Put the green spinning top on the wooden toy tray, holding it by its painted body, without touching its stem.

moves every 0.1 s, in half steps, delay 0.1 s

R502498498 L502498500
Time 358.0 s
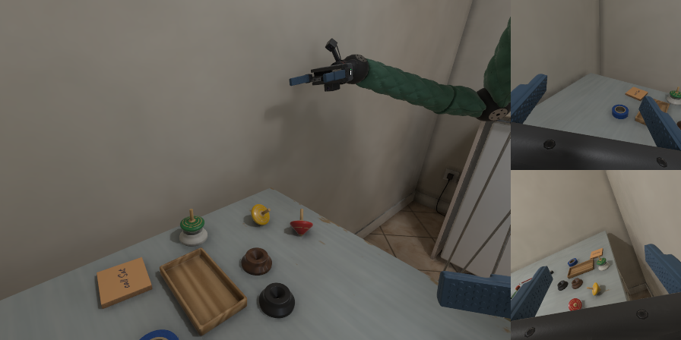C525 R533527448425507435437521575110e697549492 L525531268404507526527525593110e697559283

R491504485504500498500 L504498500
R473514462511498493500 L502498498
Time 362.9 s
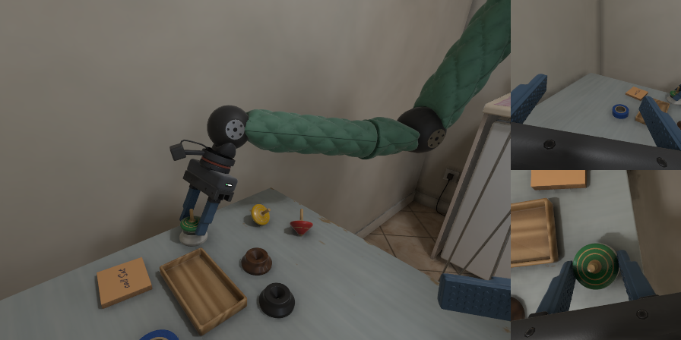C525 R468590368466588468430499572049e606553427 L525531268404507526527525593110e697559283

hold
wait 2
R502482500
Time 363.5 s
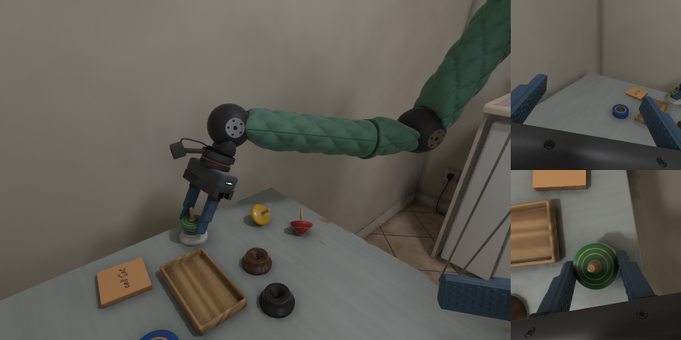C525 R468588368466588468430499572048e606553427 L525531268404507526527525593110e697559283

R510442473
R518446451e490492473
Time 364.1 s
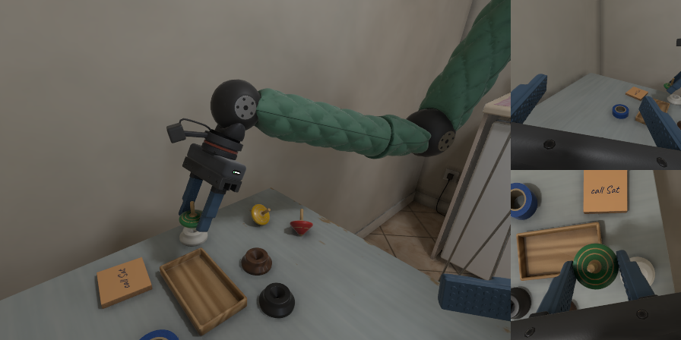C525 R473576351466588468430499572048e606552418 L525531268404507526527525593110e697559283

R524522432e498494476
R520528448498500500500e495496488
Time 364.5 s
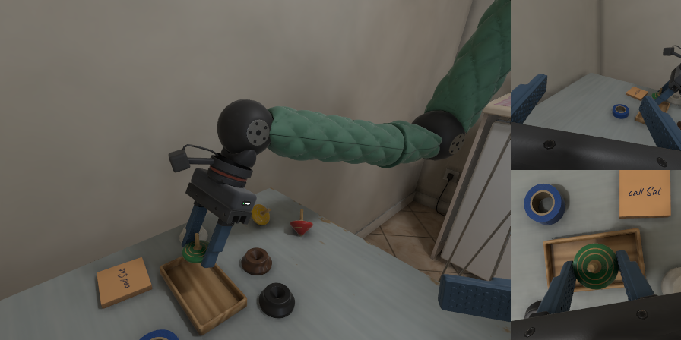C525 R477582337466588467431500572048e607552413 L525531268404507526527525593110e697559283

Re495496494
hold
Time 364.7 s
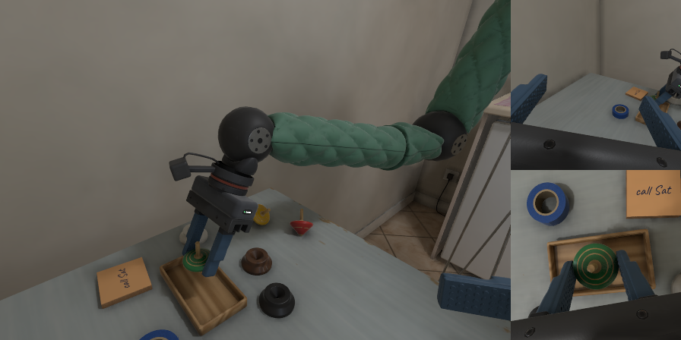C525 R478583335466588467431500572048e607552411 L525531268404507526527525593110e697559283

R502496502
R502498502502500498500
R502504502511500489500
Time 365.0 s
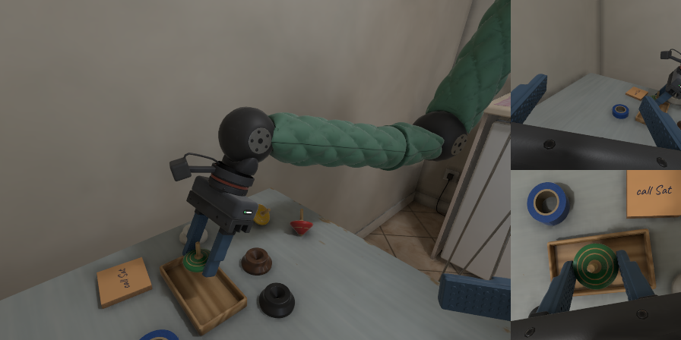C525 R478583335466588467431500572048e608552411 L526531268404507526527525593110e697559283

R504510502522500478500
R504514502526500472500
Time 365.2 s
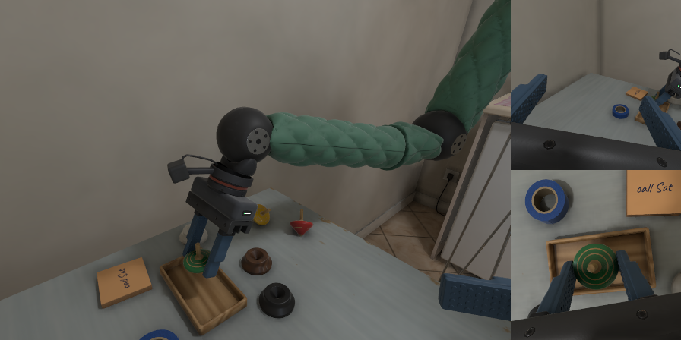C525 R478584335469590470431500572048e606551411 L526531268404507526527525593110e697559283

R504514502528500472500
R503512506528500472500
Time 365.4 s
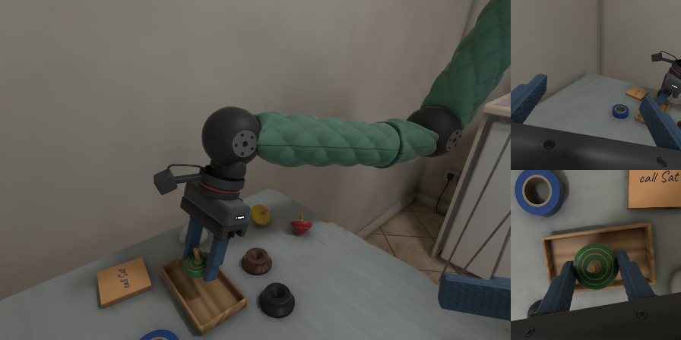C525 R478586335478595479431500572048e600547407 L525531268404507526527525593110e697559283

R503510506528500472500
R506512504526500472500e431442466
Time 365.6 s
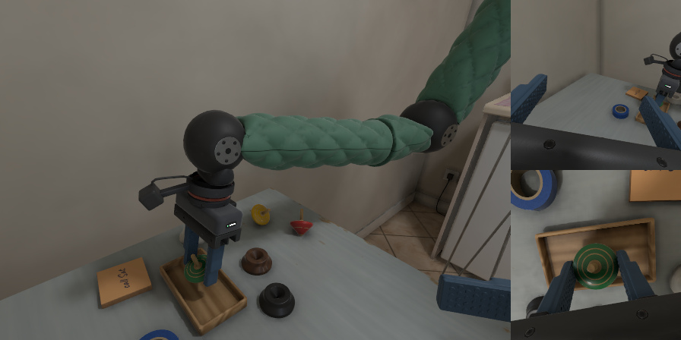C525 R478588336488599489431500572048e594543404 L525532268404507526527525593110e697559283

R506512502526500472500e424436472
R504512504526500472500e423428465
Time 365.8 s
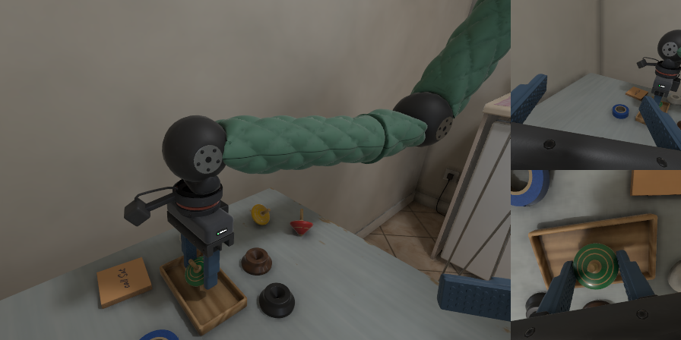C525 R478590336499600499431500572048e588538401 L525531268404507526527525593110e697559283

R504510504526500474500e429424456
R504508502518500481500e447438463
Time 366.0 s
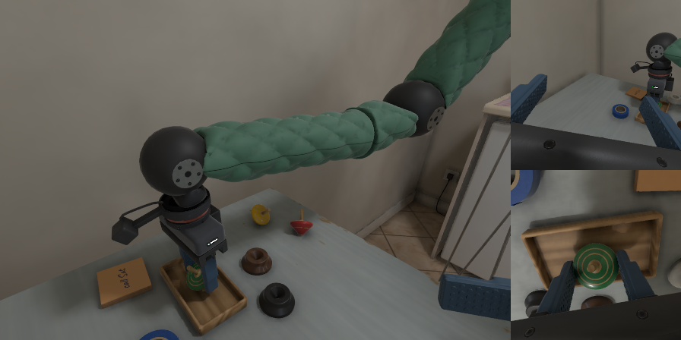C525 R479592336509599509430500572048e581531399 L526531268404507526527525593110e698559283

R504504502511500489500e460454477
R504500504
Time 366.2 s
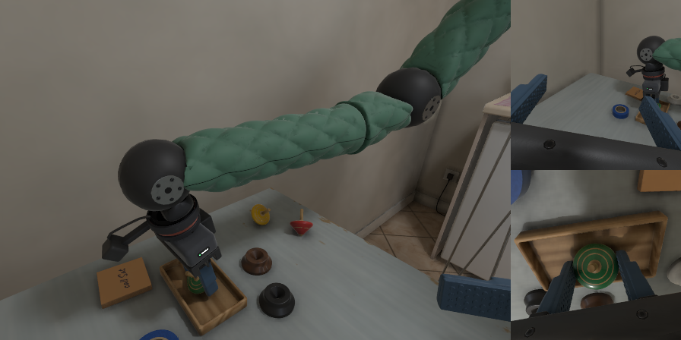C525 R479593336517597517431500572048e576526395 L525532268404507526527525593110e698559283

hold
hold
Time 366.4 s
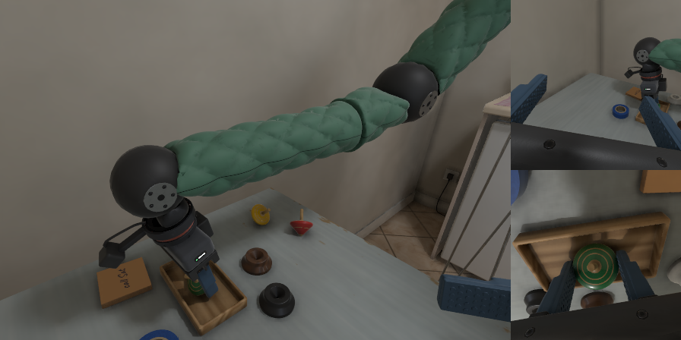C525 R479593336519596519430500572048e574524395 L525531268404507526527525593110e698559283

hold
R502498502500500500524
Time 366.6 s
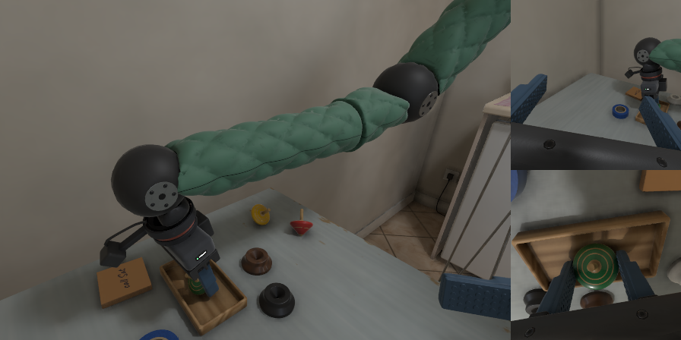C525 R479593336519596519431500572048e574524395 L526531268404507526527525593110e698559283

hold
hold
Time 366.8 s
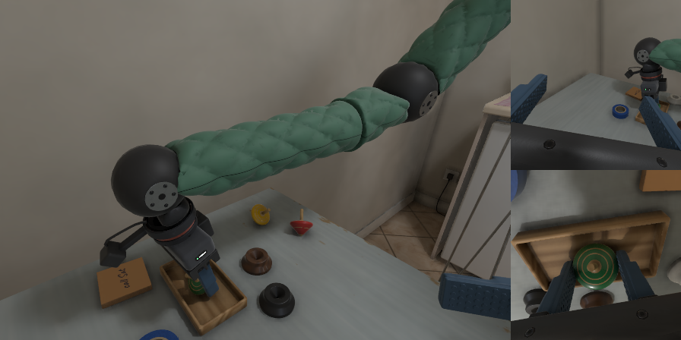C525 R479593336519596519431500572048e574524395 L526531268404507526527525593110e698559283

hold
R502492502
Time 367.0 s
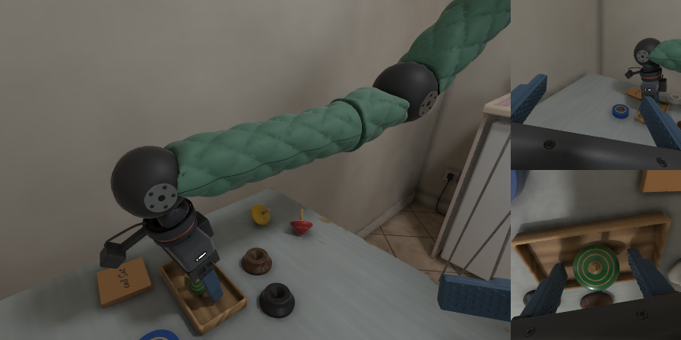C525 R479594336519596519431500572072e574524395 L525531268404507526527525593110e698559283

R504474502496500506500
R504454502489500511500
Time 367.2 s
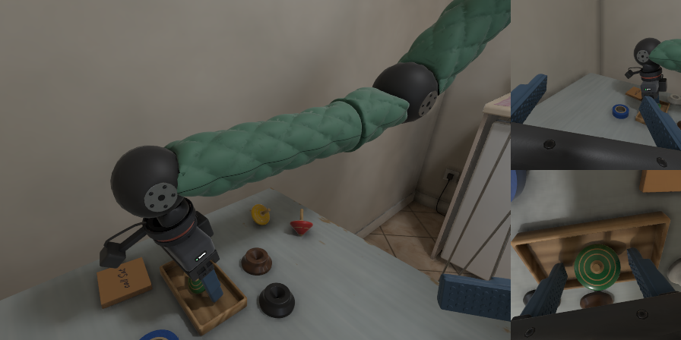C525 R479593336519596519431500572072e574524395 L525531268404507526527525593110e698559283

R506440504482500519500
R507434507478500522500
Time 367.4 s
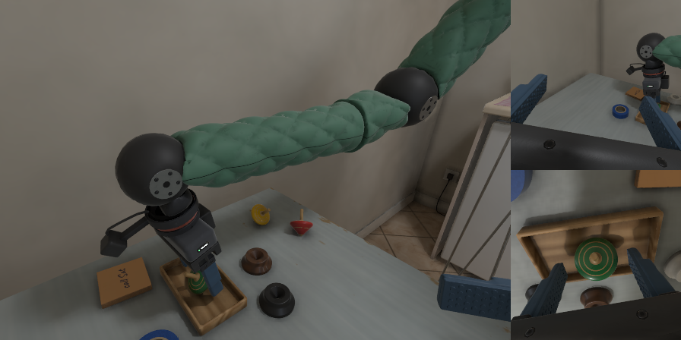C525 R479589336515598515431500572072e577528398 L525531268404507526527525593110e698559283

R511436511476500524500e539544541
R511436511476500524500e535538541
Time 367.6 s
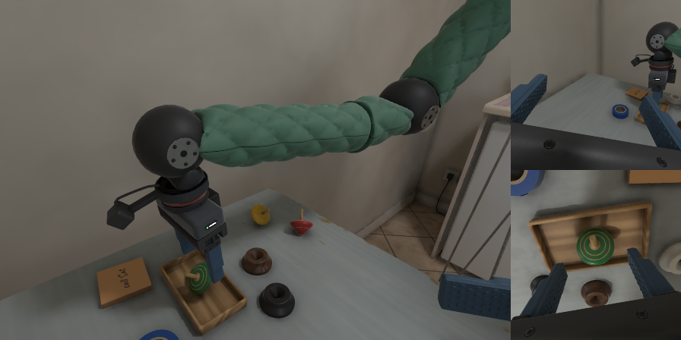C525 R479582337507599508431499572072e582534402 L526531268404507526527525593110e698559283

R515438513476500524500
R517440515476500522500
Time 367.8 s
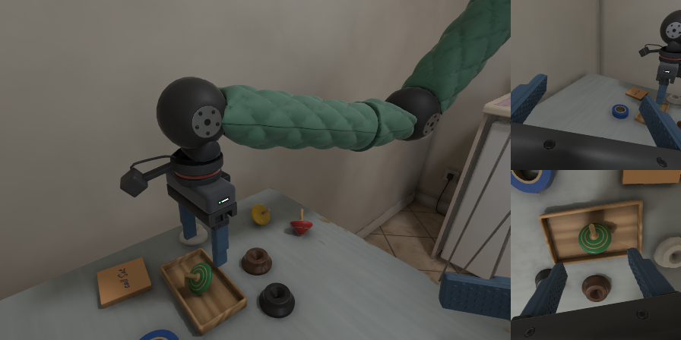C525 R481575338498600499431499572072e587539407 L526531268404507526527525593110e698559283

R522442520476500522500e560540507
R524446524478500522500e568540500
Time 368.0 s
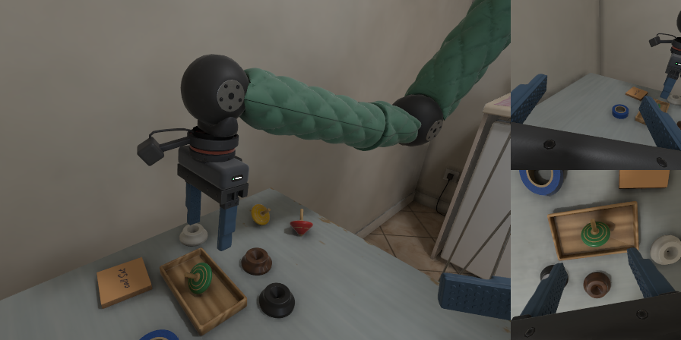C525 R482569339489599490431500572072e592543411 L525531268404507526527525593110e698559283

R528454524480500522500
R524460526482500521500
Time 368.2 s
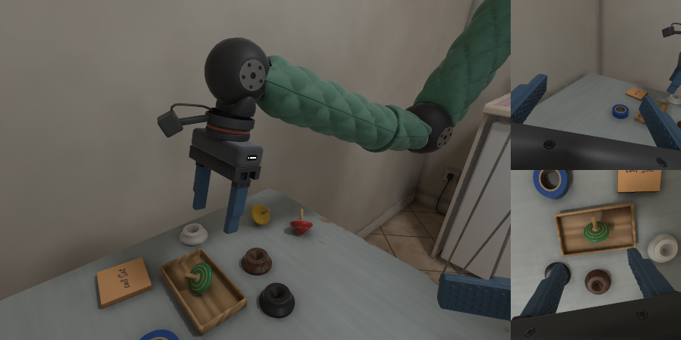C525 R485564342481597482430500572072e600548411 L525531268404507526527525593110e697559283

R514476519489500511500
hold
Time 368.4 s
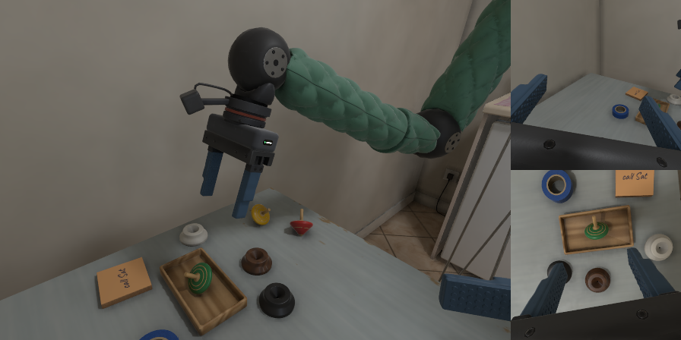C525 R487559344474593476431499572072e606552414 L526531268404507526527525593110e697559283

R502498500498500500500
hold
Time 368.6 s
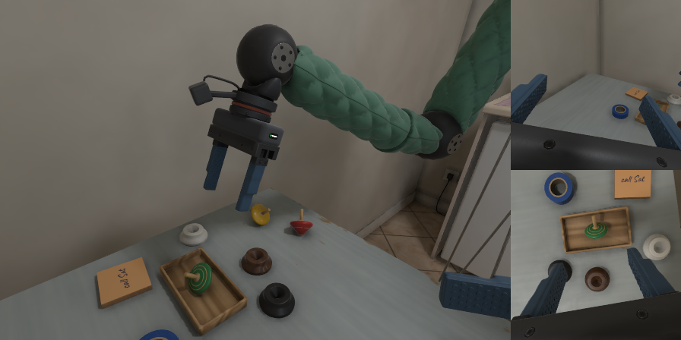C525 R488558345472593474431499572072e607552415 L526531268404507526527525593110e697559283

hold
hold
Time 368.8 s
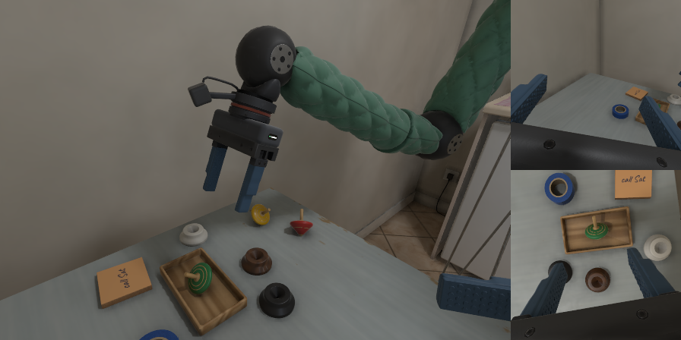C525 R488559345473593474431500572072e607552414 L525532268404507526527525593110e697559283

hold
hold
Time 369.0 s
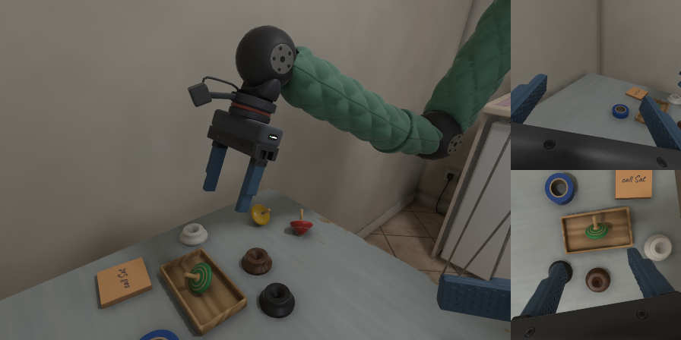C525 R488559345473593474431500572072e608553414 L525531268404507526527525593110e697559283

hold
hold
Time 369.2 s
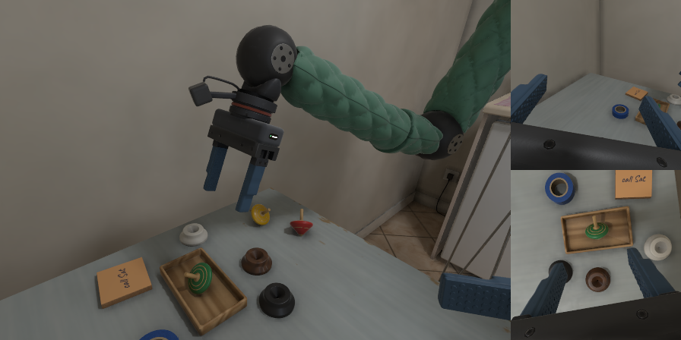C525 R488558345473592474431500572072e608553414 L526531268404507526527525593110e697559283

hold
hold
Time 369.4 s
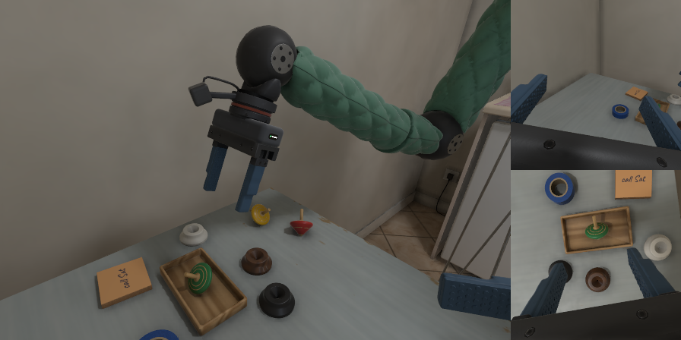C525 R488559345473592474431500572072e608552414 L525531268404507526527525593110e697559283

hold
hold
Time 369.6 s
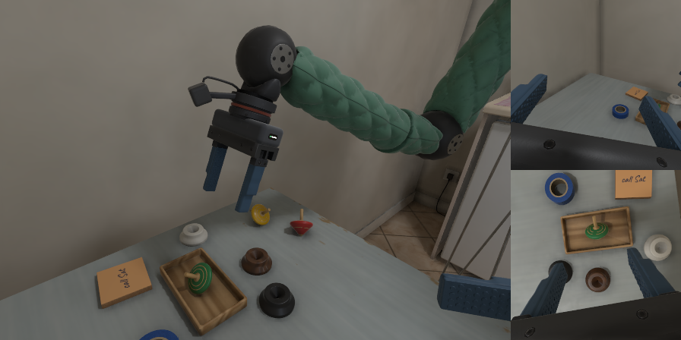C525 R488559345473593474431500572072e608552414 L525531268404507526527525593110e697559283

hold
hold
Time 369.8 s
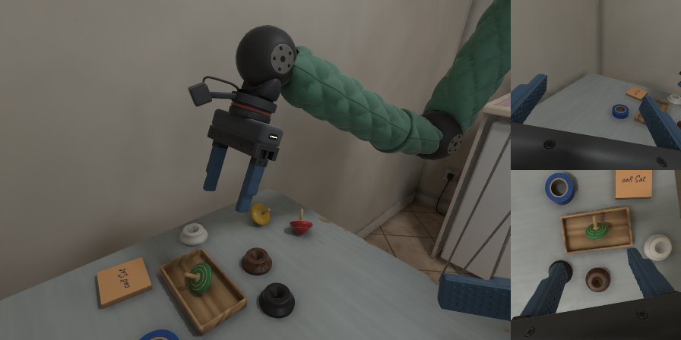C525 R488558345473592474431500572072e608552414 L525531268404507526527525593110e697559283

done
